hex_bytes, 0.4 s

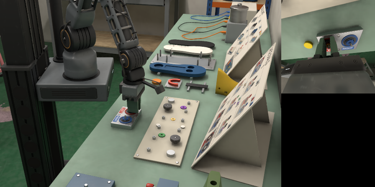R -27 581 1011, 1 100 0, -29 0 -96, 15. Base. Camera 1469, 0 46 89, 100 1 0

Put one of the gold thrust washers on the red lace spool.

800800800800800800AEC800800800
